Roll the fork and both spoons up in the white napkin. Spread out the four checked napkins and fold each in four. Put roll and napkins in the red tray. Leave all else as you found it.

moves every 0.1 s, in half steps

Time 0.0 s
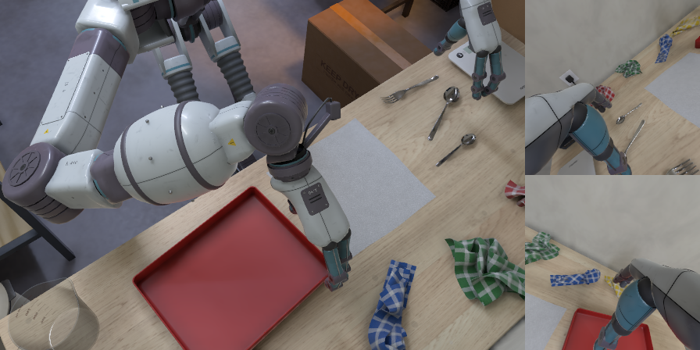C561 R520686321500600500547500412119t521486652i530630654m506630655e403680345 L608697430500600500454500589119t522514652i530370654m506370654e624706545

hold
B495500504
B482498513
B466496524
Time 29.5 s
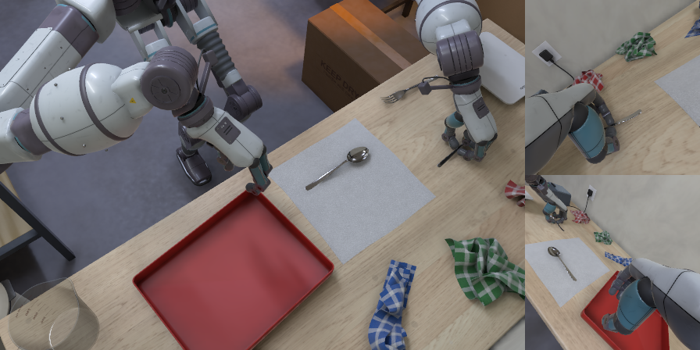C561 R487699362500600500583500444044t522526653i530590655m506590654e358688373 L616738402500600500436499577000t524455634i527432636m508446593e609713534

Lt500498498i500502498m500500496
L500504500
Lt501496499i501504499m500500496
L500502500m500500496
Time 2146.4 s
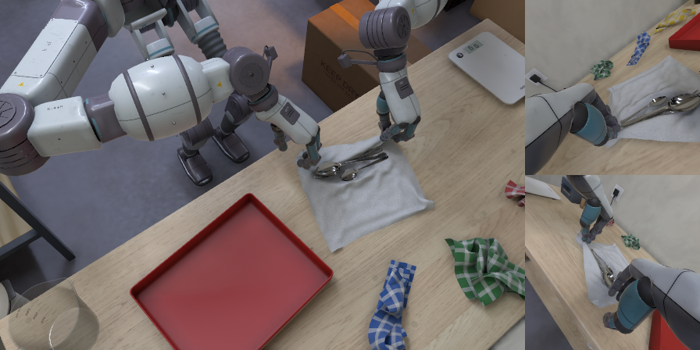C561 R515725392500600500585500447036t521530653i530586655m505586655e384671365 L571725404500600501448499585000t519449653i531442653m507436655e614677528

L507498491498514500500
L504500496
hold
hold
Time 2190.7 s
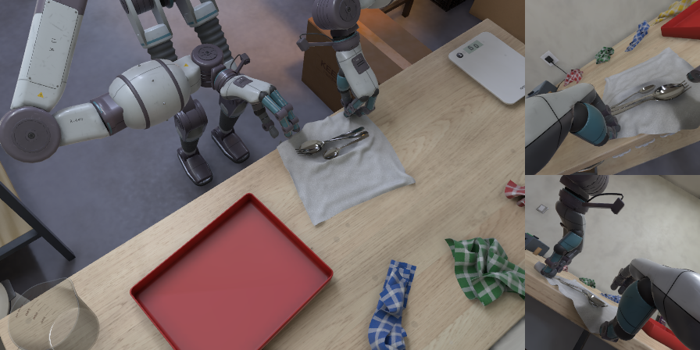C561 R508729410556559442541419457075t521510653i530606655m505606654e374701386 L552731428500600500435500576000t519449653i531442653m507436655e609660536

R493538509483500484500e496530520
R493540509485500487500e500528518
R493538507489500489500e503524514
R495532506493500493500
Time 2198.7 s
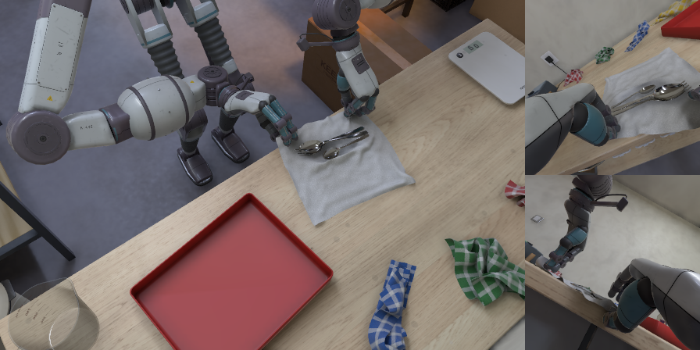C561 R511734408561546436532411466033t521530653i530583654m506584654e375706389 L552731428500600500435500576000t519449653i531443653m507436655e609660536

R498494502t501517496i500490498m500495499
R498494502t502522494i500487497m500493498
R500494500t501517496i500491498
R502502498t499492502i500509502m500503501
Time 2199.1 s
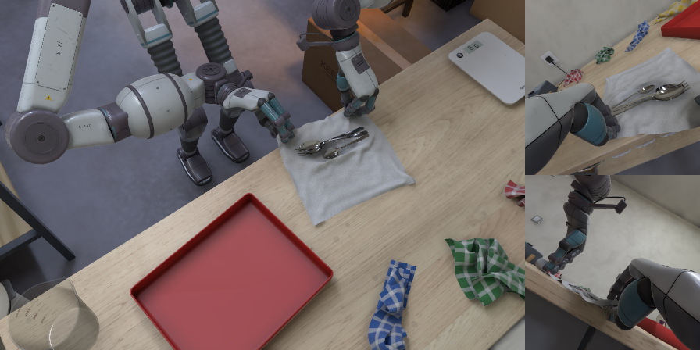C561 R510733408561547436532412466009t523545650i530570651m506578652e375706389 L552731428500600500435500576000t519449653i531443653m507436655e609660536

Rt498486504m500505502
R502504498t499485504
Rt499483504
Rt499482504
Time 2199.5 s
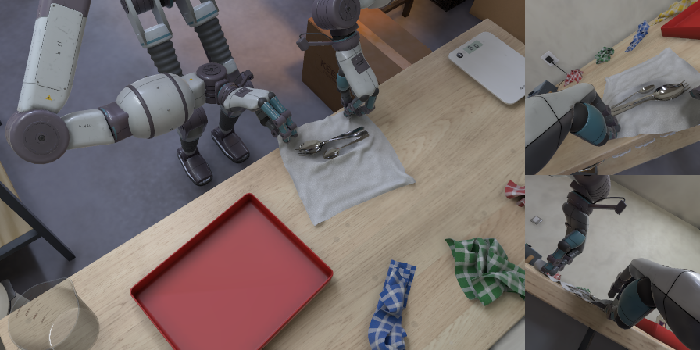C561 R511732408562546436531411467017t522545651i530582654m506582654e375706389 L552731428500600500435500576000t519449653i531443653m507436655e609660536

Rt499480504
Rt499478504
Rt499476504
Rt499474504
R500512498t499473503
Rt499471503
Rt499470503
Rt498469503
Rt498468503
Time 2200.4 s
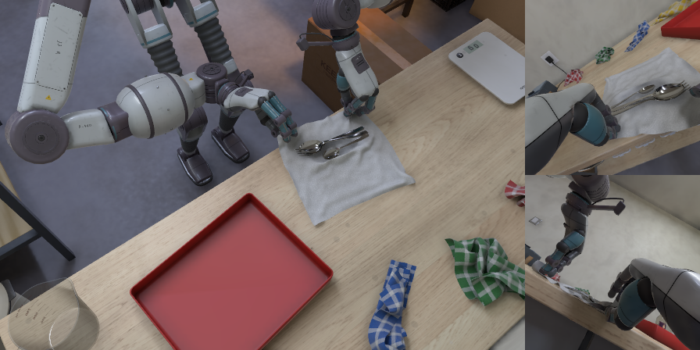C561 R511732408562545436531411467021t522540651i530582654m506582654e375706389 L552731428500600500435500576000t519449653i531443653m507436655e609660536

Rt498467503
Rt498467503
Rt500509500
Rt501522499
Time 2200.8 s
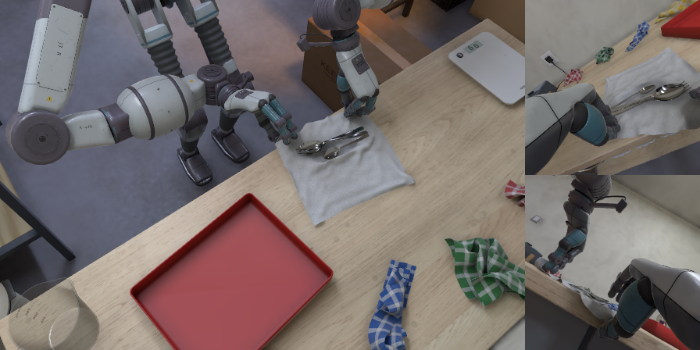C561 R511734408561546436532411466053t520509654i530582654m506582654e375706389 L552731428500600500435500576000t519449653i531443653m507436655e609660536

Rt501522498
hold
hold
Rt500502500
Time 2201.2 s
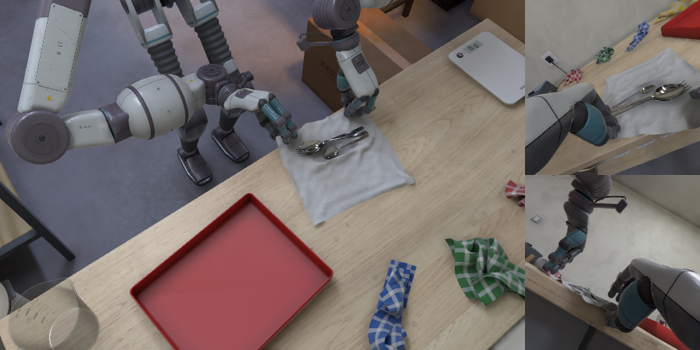C561 R511734408561546436532411466029t521533653i530582654m506582654e375706389 L552731428500600500435500576000t519449653i531443653m507436655e609660536

hold
hold
hold
hold
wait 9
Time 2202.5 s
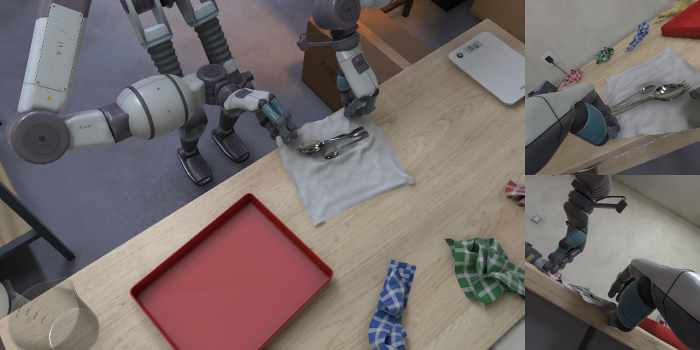C561 R511734408561546436532411466028t521533653i530582654m506582654e375706389 L552731428500600500435500576000t519449653i531443653m507436655e609660536

hold
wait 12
R500498498
R500496498t500504500i500497500m500496500
R500494498i500496500
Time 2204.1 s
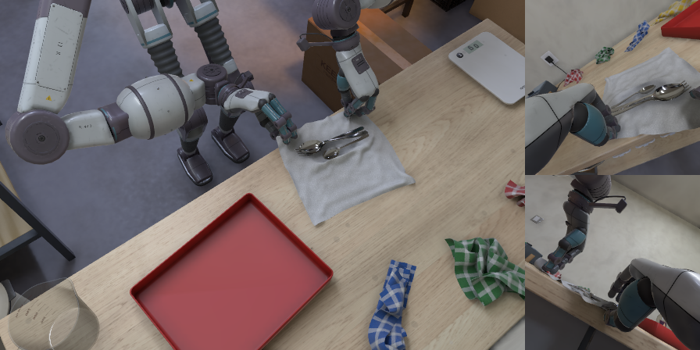C561 R511733408561546436532411466028t521533653i530581654m506582654e375706389 L552731428500600500435500576000t519449653i531443653m507436655e609660536

R500492500t500505500m500496500
R502492498t500506500i500496500m500496500
R502492498500500502500i500496500m500496500
R502492498t500507499i500496500m500495500
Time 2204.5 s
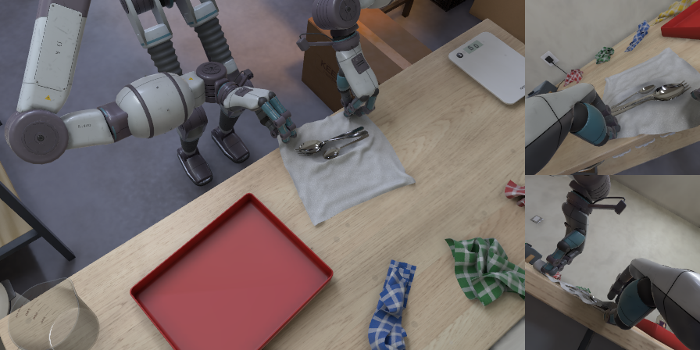C561 R510732408561547436532412466020t521535654i530576654m506576654e375705389 L552731428500600500435500576000t519449653i531443653m507436655e609660536

R502492496t500508499i500496500m500495500
R502494496t500508499i500496500m500495500
R502492496t500509499i500496500m500495500
R502492496t500510499i500496500m500495500
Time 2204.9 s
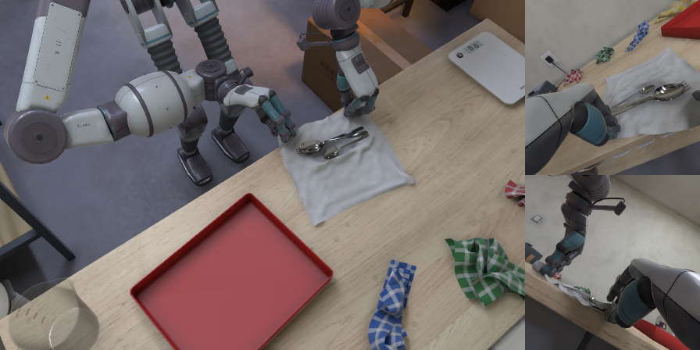C561 R510730408561548436533412466013t521537655i530571654m506570654e375705389 L552731428500600500435500576000t519449653i531443653m507436655e609660536

R502494496t500511499i500496500m500495500
R500498498t500507499i500495500m500495500
Rt500506500i500495500m500495500
R500498500500500502500t500505500i500495500m500495500
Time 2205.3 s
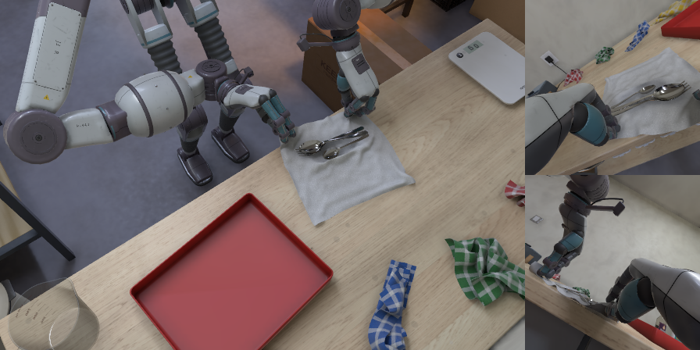C561 R511729407561547436533412466000t521547654i530567655m506564655e374705389 L552731428500600500435500576000t519449653i531443653m507436655e609660536

R500498500502500502500t500506500i500494500
R500500500504500502500t500505499i500497499m500498499
R498504500504500504500t502518494i499488496m501494497
R498506500504500504500t504531488i499480492m501490495
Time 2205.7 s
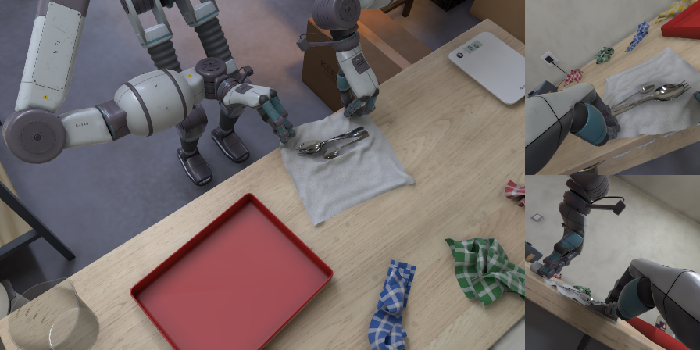C561 R511730408560550437535413464000t520547655i530564655m506562655e374704388 L552731428500600500435500576000t519449653i531443653m507436655e609660536

R498504500506500505500t505540482i499476488m501487493
R500504502505500507500
R500504502505500507500i496478489e503492494
R498504500506500505500
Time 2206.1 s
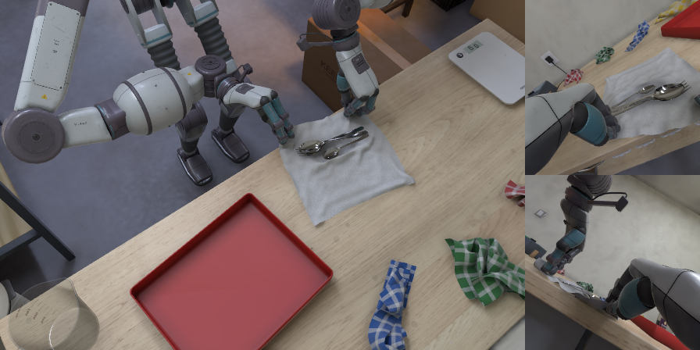C561 R510731408558554439538416462000t519550654i530563655m504561655e374703388 L552731428500600500435500576000t519449653i531443653m507436655e609660536

R498504500504500502500
R500502500502500502500
hold
hold
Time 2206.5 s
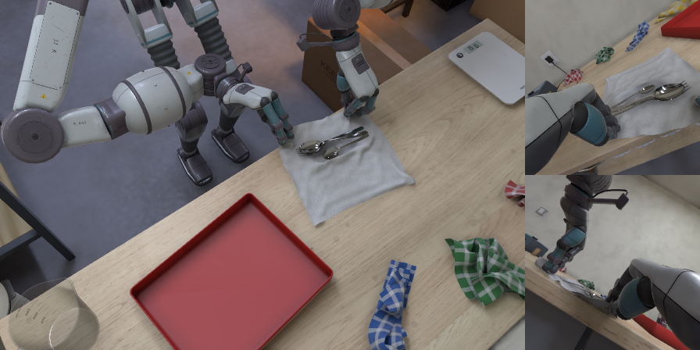C561 R510731408557556440539417460000t519551654i530563655m504561655e374703388 L552731428500600500435500576000t519449653i531443653m507436655e609660536

hold
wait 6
R500498498504500502500
R503494494508500505500
R505488490509500509500
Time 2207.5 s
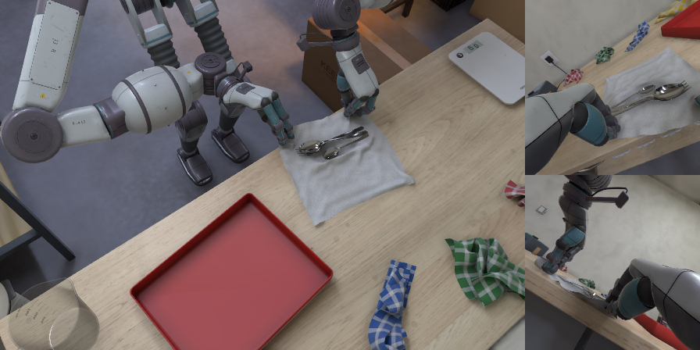C561 R510731407556559442541419458000t519551654i530563655m504561655e374702387 L552731428500600500435500576000t519449653i531443653m507436655e609660536

R507486489511500511500
R507486491513500511500
R507486491511500511500
R505488490509500509500e505478486
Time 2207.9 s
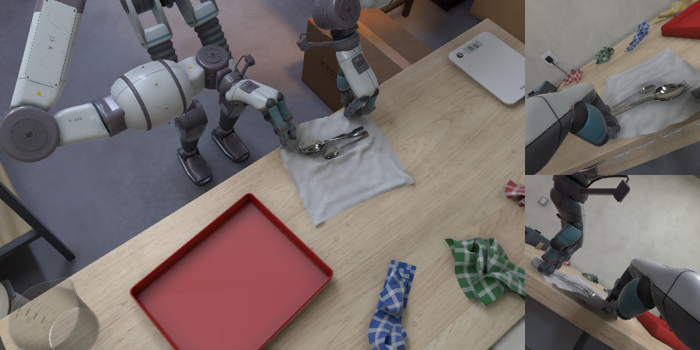C561 R512729405551567446547426451000t519551654i530563655m504561655e375698385 L552731428500600500435500576000t519449653i531443653m507436655e609660536

R505492494507498507500e505480488
hold
hold
hold
hold
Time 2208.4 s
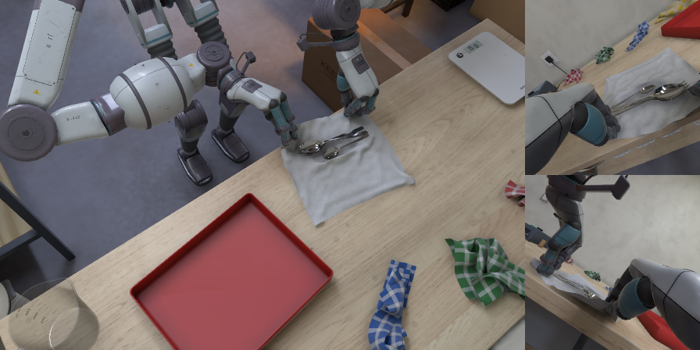C561 R512728405549571449549429449000t519551654i530563655m504561655e375696383 L552731428500600500435500576000t519449653i531443653m507436655e609660536

hold
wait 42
R500496496506500505500 L502496498500502500500
R501494492511500509500 L504490496500506500500
R503490488515500513500 L509484493500508500500
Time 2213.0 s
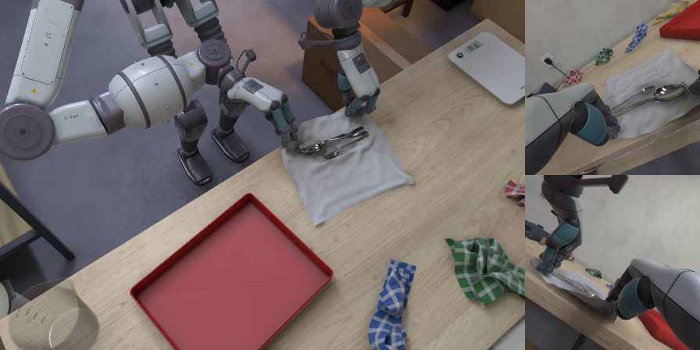C561 R512727404546575453552434446000t519551654i530563655m504561655e375694383 L552730427500600500437500577000t519449653i531443653m507436655e610659537

R503492488516500518500 L511484491500508500500
R503490486518500520500 L511484491500510500500
R503490484520500520500e512460479 L511486491500510500500
R503490484520500520500e512458479 L513486489500510500500
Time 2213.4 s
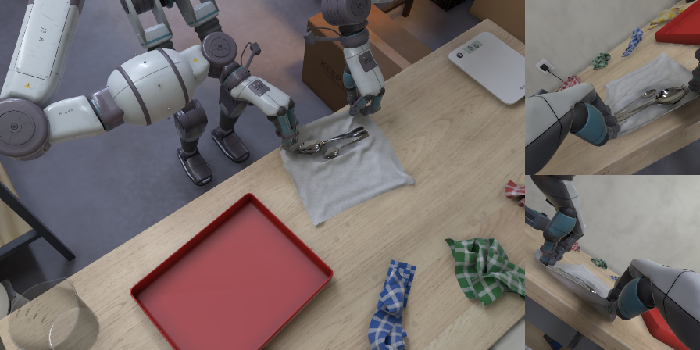C561 R512726401535586464560449438000t519551654i530563655m504561655e377688379 L555727425500600500442500582000t519449653i531443653m507436655e610657538

R505492484520500520500e514462481 L513490489500510500500
R505494484520500518500e513466485 L511494491500510500500
R505496486518500518500 L511500491502508502500
R503496486516500518500 L513500489504508502500
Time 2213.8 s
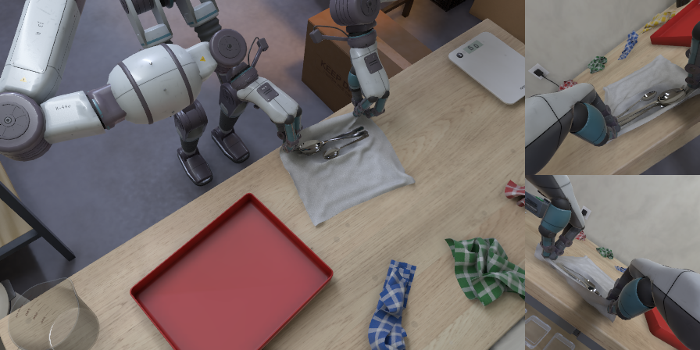C561 R513725399523594476565467432000t519551654i530563655m504561655e380681376 L557726423499600501448498585000t519449653i531443653m507436655e610655540

R503496484516500518500 L513500489506508505500
R504498482518500518500 L513502489508508505500
R506498482518500518500 L515502489510508505500
R506498482518500518500 L515500489510508505500
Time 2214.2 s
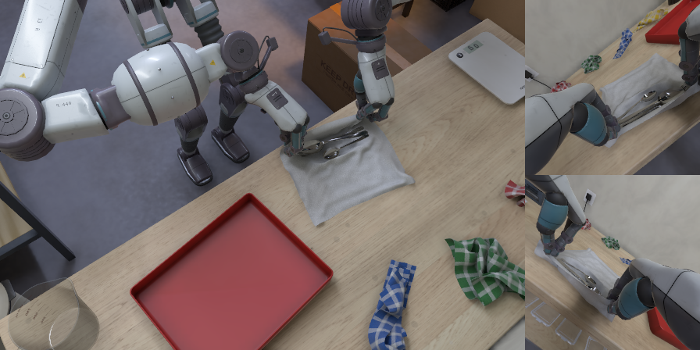C561 R514725396511599489568484429000t519551653i530564655m504561655e383676374 L559726421496600507453492588000t519449653i531443653m507436655e610654539

R504498482516500518500e517472490 L517500488510506505500e501484488
R504498480516500518500 L517502488510506505500
R506502480518500520500 L517504488510506503500
R508504479520500520500 L517506486512506503500
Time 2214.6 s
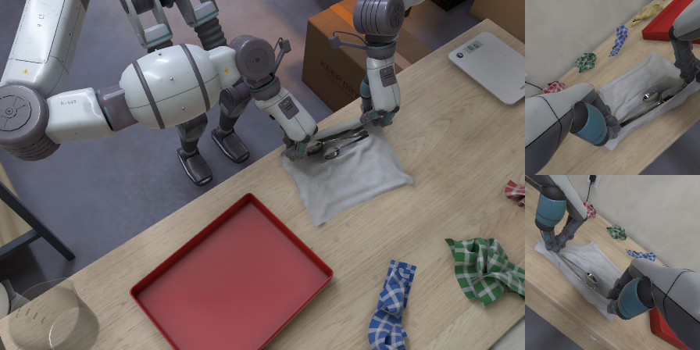C561 R515725394499600502569503428000t519551653i530564655m504561655e388672372 L561726418493599514458484589000t519449653i531442653m507436656e610651536

R508506475520500522500 L520508484512508505500
R508508475520500520500 L520512484512508505500
R508510477518500520500 L519514486512506503500
R506510480514500517500e525486494 L517512490510504503500
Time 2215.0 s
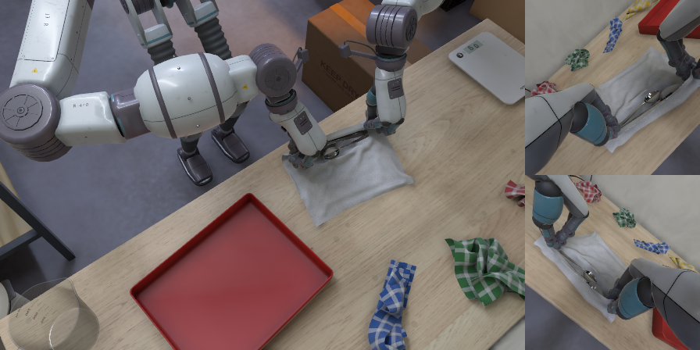C561 R518727391485597517568522430000t519552653i530565655m504561655e395670370 L563728415490597523463475589000t519449653i531442653m507436656e610651530

R504506482511500513500e518488496 L515508493508504501500
L510506497504502500500
R495504493
hold
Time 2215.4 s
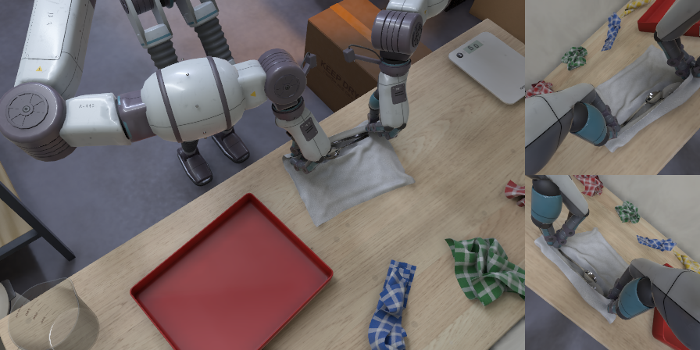C561 R518727390481596520567527431000t519552653i530565655m504561655e398669370 L564729414489596525464473589000t519449653i531442653m507436656e609651528

hold
hold
hold
hold
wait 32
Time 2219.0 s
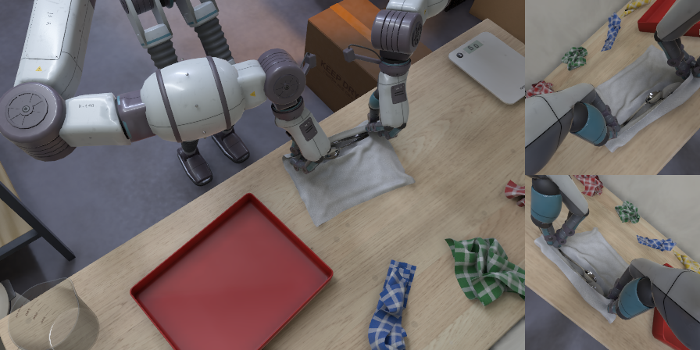C561 R518727390482596520567527431000t519552653i530565655m504561655e398669370 L564729414489596525464473589000t519448653i531442653m507436656e609651528

hold
hold
Lm500514492
hold
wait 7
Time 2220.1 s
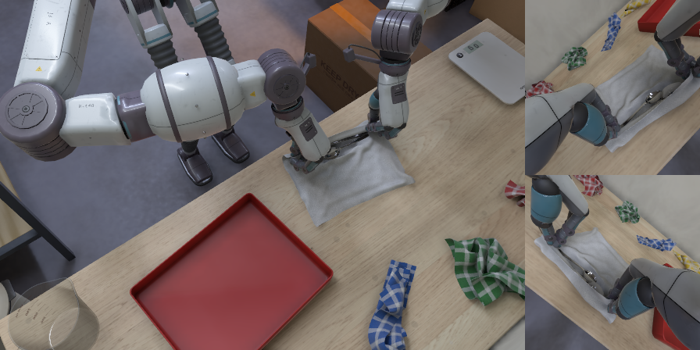C561 R518727390482596520567527431000t519552653i530565655m504561655e398669370 L564729414489596525464473589000t519448653i531442653m507436656e609651528

hold
hold
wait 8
R497502494504500504500 L506502503502500498500
R499504492509500509500 L506502501504502498500
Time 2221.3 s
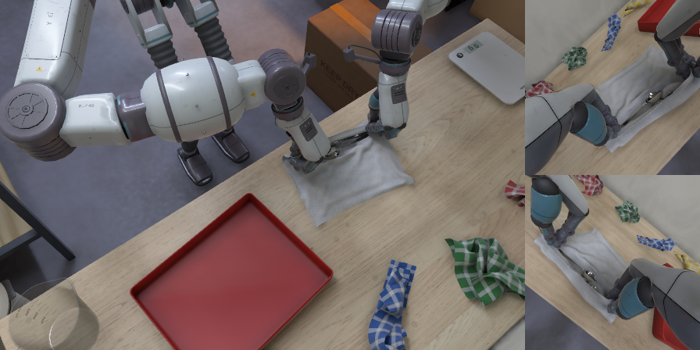C561 R518727390481596521566529431000t519552653i530565655m504561655e398669370 L564729414489596525464473589000t519448653i531442653m507436656e609651528

R501504492513502513500 L506504499
R501506492515504515500 L506506499504502500500
R503506492516504518500 L506506499504502500500
R505506490518502520500 L506504499506502501500
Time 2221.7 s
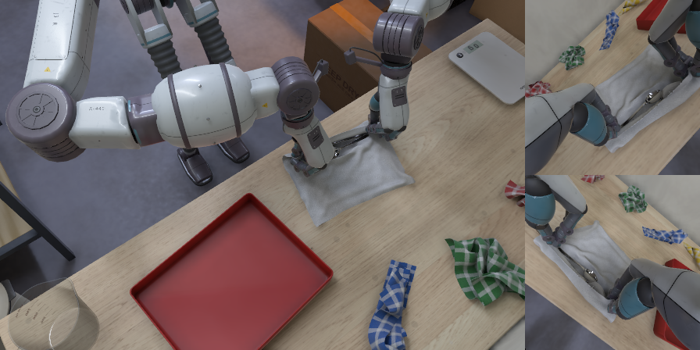C561 R519727390472590532561543433000t519552653i530565655m504561655e404669370 L564729413489595528465470589000t519448653i531442653m507436656e609651526

R505504490518502520500 L504504496506502499500
R503506490518504520500 L502506496506504499500
R503506490518504520500 L502506496
R503506492516504518500 L504504496504502500500
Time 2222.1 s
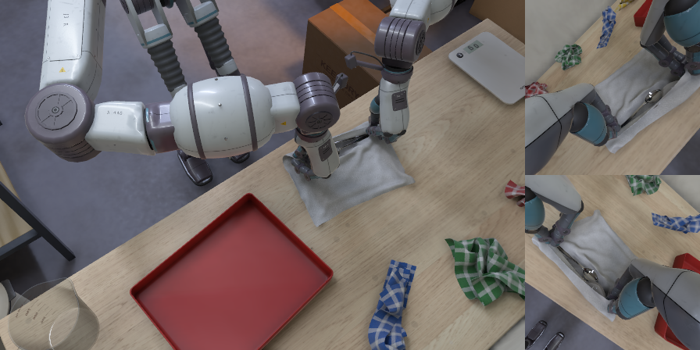C561 R520728389461580545553559439000t519552653i530565655m504561655e412669370 L564730412489594531467467589000t519448653i531442653m507436656e608651524

R503506494513502513500
R500506496509502509500e518494500 L502502500
hold
R498502498500500502500
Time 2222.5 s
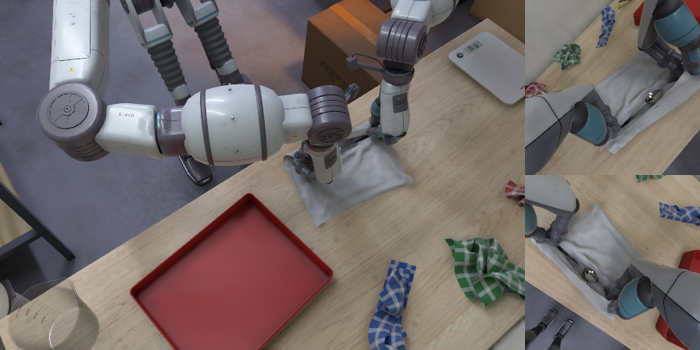C561 R520728389457574552548567443000t519552653i530565655m504561655e415668370 L565730412489594532468466588000t519448653i531442653m507436656e608651523

L502502500502500500500
hold
hold
hold
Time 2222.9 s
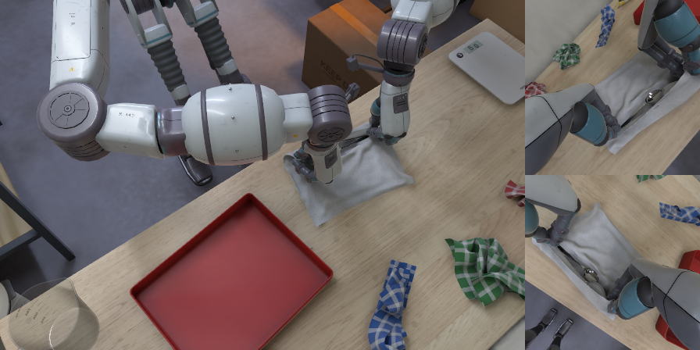C561 R520728389457574551548567443000t519552653i530565655m504561655e416668370 L565730411489594533468465588000t519448653i531442653m507436656e608651522

hold
hold
hold
hold
hold
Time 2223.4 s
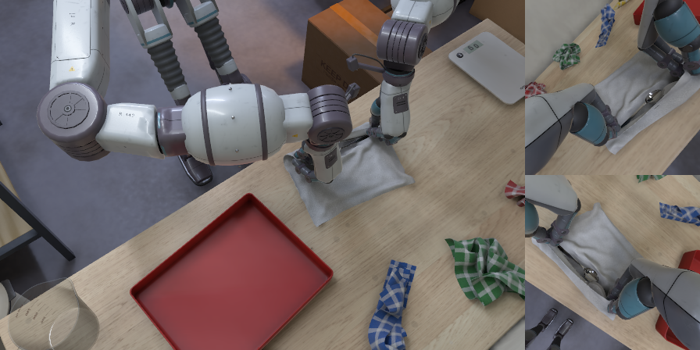C561 R520728389457574551548567443000t519552653i530565655m504561655e416668370 L565730411489594533468465588000t519448653i531442653m507436656e608651522

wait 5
R498502496t506532485i498477489m503490494 Lt506470487i497517492m500512493
Rt504517492i499491495m502500497 L502502500t505484493i498504497m499503496
R501502494t502495499i499509500m501513500 L504502498t503506499i499488501m499489499
Rt501483500i499515500m499517500 L504502496t503517501i500484500m500486499
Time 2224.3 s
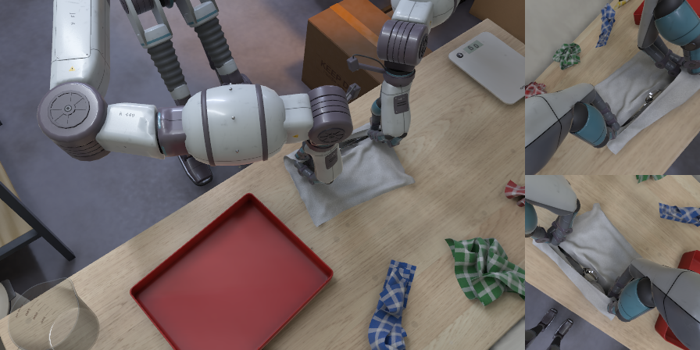C561 R520728388457574551548567443000t521551652i530570655m506569654e416668370 L565730411489594533468465588000t519449651i530436654m506429654e608651522

R501502494t501481501i499515499m500516500 L505500494t504519502i500484502m500486500
R502500496i500509499m500509500 L503500494t501512502i500487501m500492500e499492494
Rt500496501i500502500m500502500 L501500494m500498500
R502500498 L500500496
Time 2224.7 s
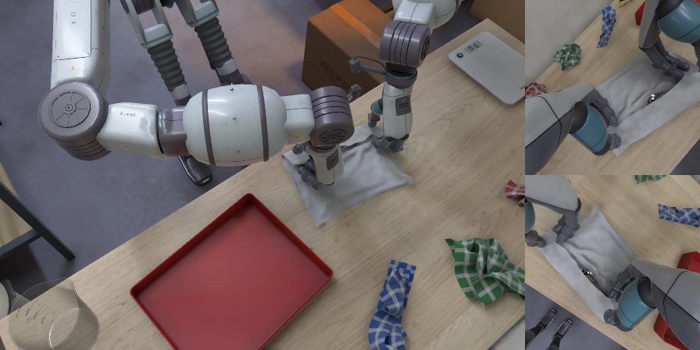C561 R521727388457574551548567443026t521535653i530581655m506581654e416668370 L566730410489594533468465588025t521465654i530420655m506419655e608650521

R502500498t500501500i500499500 L502502498t500499500
hold
L502500498
hold
hold
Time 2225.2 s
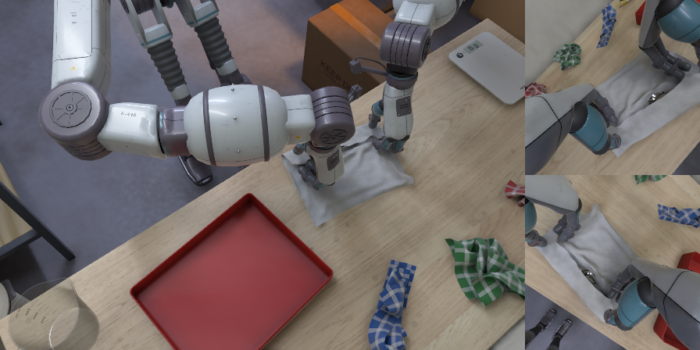C561 R521727387457574551548567443024t521536653i530580654m506580654e417668370 L566730410489594533468465588024t521464654i530420655m506419655e608651521

hold
R502496498t500496500i500504500m500504500 L500496500498502500500t500503500i500497500m500497500
R503492494498500500500t500495500i500505500m500505500 L500492498t500505500i500495500m500495500
R505488492496500498500 L502488498496500498500
R505486492496498496500 L502484498496500498500
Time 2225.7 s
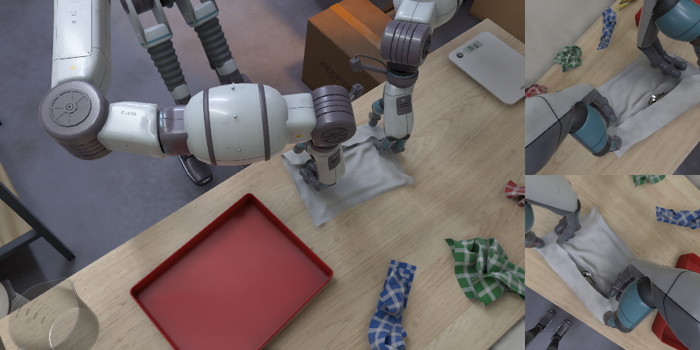C561 R521726387457575551548566443032t521532653i530584654m506584654e417667370 L566729409490594532468466589031t521468654i530416655m506416655e608650522

R505484490496498496500 L502482498494502499500
R505482490494498495500 L502480496494502499500
R507480489493498493500 L504482496494502499500
R509480489493498493500 L505480494494504497500
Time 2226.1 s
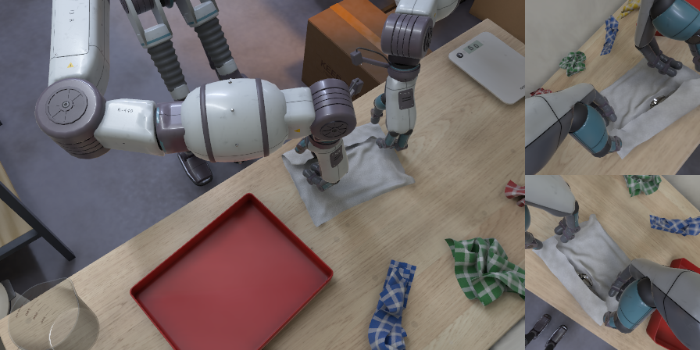C561 R523722384459579547551562441034t521531653i530585654m506585654e416665369 L567725408491596528469471591034t521469654i530415655m506415655e608649524

R507484487493498493500 L507482495492504497500
R505484484491496491500 L507482493492504499500
R504484482489492489500 L511484491492506499500
R500482478487488487500 L513482489490510497500
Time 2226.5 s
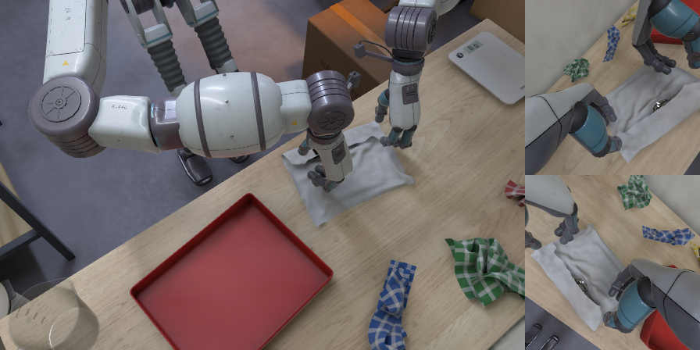C561 R524719380463584540557554439034t521531653i530585654m506585654e414664369 L569721407493597523472476593034t521469654i530415655m506415655e609648526

R497484472486484483500 L517480486488516497500
R493482467484480480500 L522480484488518499500
R489482463484478478500 L526482482488520499500e503494514
R488484461484476476500 L530484481488522499500
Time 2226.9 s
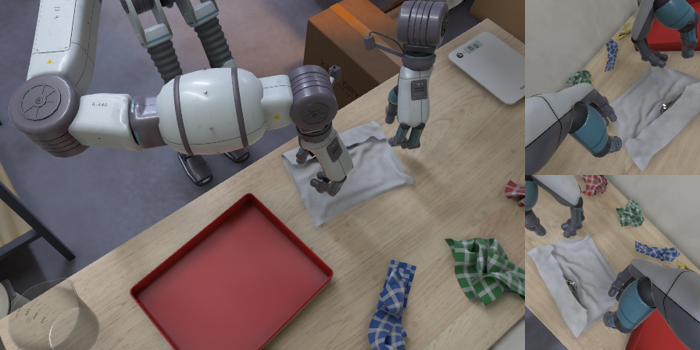C561 R524716373470592525572539442034t521531653i530585654m506585654e406662368 L573717403497599515484484597034t521469654i530415655m506415655e609648529

R484486460484476476500 L530484479488524499500
R484488458484478476500 L530488479488524499500
R484492458486480479500 L530492481488524499500
R484496460488480481500e441502507 L530494483490522499500
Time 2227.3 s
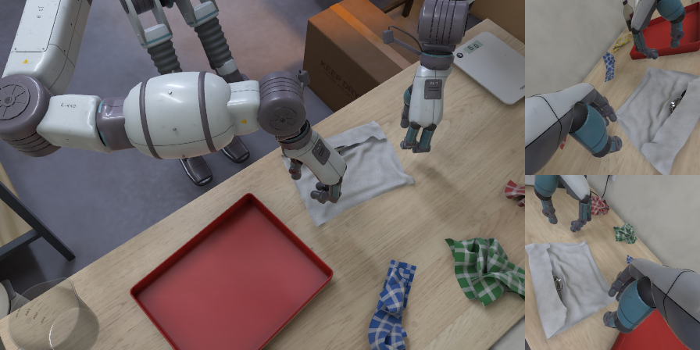C561 R521713364483598510586520452034t521531653i530585654m506585654e393663369 L580715398500600507502493600034t521469654i530415655m506415655e610649531

R486498460492482483500e447502507 L530496483492522499500
R484500458494484483500e453502508 L530500483494522499500
R482502458493486485500 L532502483494522501500
R484502460495486485500 L530502483494522501500
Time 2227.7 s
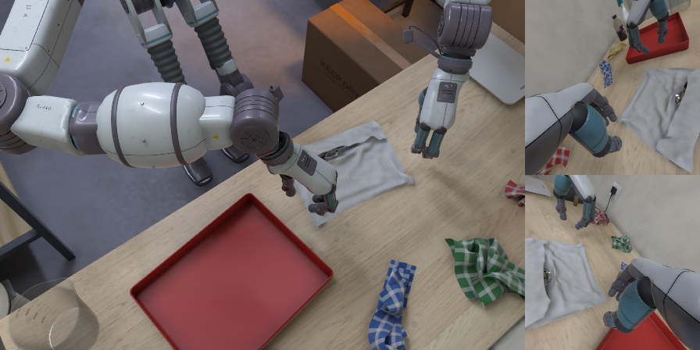C561 R518713355493600502592507463034t521531653i530585654m506585654e383664371 L586714394501600502518498598034t521469654i530415655m506415655e610650531

R485500466497488488500 L525500486496518502500
R489498473497492492500 L519500490498514502500
R493500485498496496500
R498502496 L504500498
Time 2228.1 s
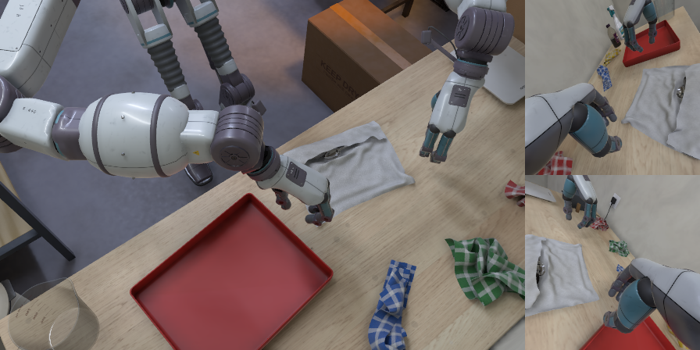C561 R516713349500600500595500469034t521531653i530585654m506585654e378664372 L590714392500600500528500596034t521469654i530415655m506415655e609652529

hold
hold
R512508505 L489506489500504500500
R523516510 L478514476500508500500e495502471
